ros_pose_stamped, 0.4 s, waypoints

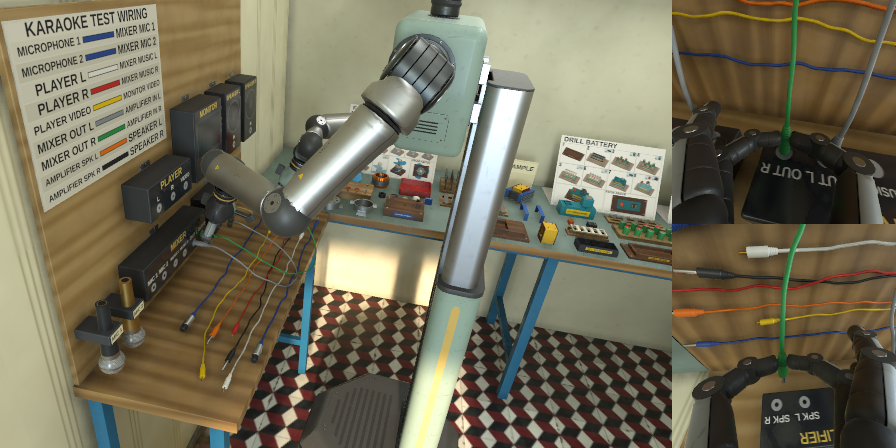R 470 -173 113, 37 9 -92, -11 99 5, 7, tips 0 -15 129, 23 77 145, 0 9 132, -23 86 142. L 568 91 120, 32 -12 -94, -4 99 -14, 6, tips 0 14 129, 23 -77 146, 0 -10 131, -23 -77 145. Base. Camera 12 1140 821, 17 -86 -48, -97 -24 9
right_pose: {position: {x: 0.4698, y: -0.1725, z: 0.1131}, orientation: {x: -0.047, y: 0.980, z: 0.035, w: 0.192}}
right_gripper: {position: 0.0065}
right_thumb: {thumb_x: 0.0000, thumb_y: -0.0148, thumb_z: 0.1290}
right_index: {index_x: 0.0230, index_y: 0.0775, index_z: 0.1452}
right_middle: {middle_x: 0.0000, middle_y: 0.0094, middle_z: 0.1320}
right_ring: {ring_x: -0.0230, ring_y: 0.0863, ring_z: 0.1418}
left_pose: {position: {x: 0.5684, y: 0.0906, z: 0.1201}, orientation: {x: -0.032, y: 0.984, z: -0.068, w: 0.161}}
left_gripper: {position: 0.0064}
left_thumb: {thumb_x: 0.0000, thumb_y: 0.0143, thumb_z: 0.1288}
left_index: {index_x: 0.0230, index_y: -0.0772, index_z: 0.1456}
left_middle: {middle_x: 0.0000, middle_y: -0.0098, middle_z: 0.1311}
left_ring: {ring_x: -0.0230, ring_y: -0.0772, ring_z: 0.1452}
base: {forward: 0.0000, left: 0.0000, turn_left: 0.000}

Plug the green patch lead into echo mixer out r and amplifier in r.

right_pose: {position: {x: 0.4700, y: -0.1726, z: 0.1129}, orientation: {x: -0.047, y: 0.980, z: 0.035, w: 0.192}}
right_gripper: {position: 0.0000}
right_thumb: {thumb_x: 0.0000, thumb_y: -0.0038, thumb_z: 0.1211}
right_index: {index_x: 0.0230, index_y: 0.0776, index_z: 0.1451}
right_middle: {middle_x: 0.0000, middle_y: -0.0036, middle_z: 0.1249}
right_ring: {ring_x: -0.0230, ring_y: 0.0884, ring_z: 0.1409}
left_pose: {position: {x: 0.5672, y: 0.0892, z: 0.1197}, orientation: {x: -0.037, y: 0.983, z: -0.069, w: 0.163}}
left_gripper: {position: 0.0115}
left_thumb: {thumb_x: 0.0000, thumb_y: 0.0177, thumb_z: 0.1291}
left_index: {index_x: 0.0230, index_y: -0.0771, index_z: 0.1456}
left_middle: {middle_x: 0.0000, middle_y: -0.0129, middle_z: 0.1316}
left_ring: {ring_x: -0.0230, ring_y: -0.0778, ring_z: 0.1449}
base: {forward: 0.0002, left: 0.0000, turn_left: 0.000}
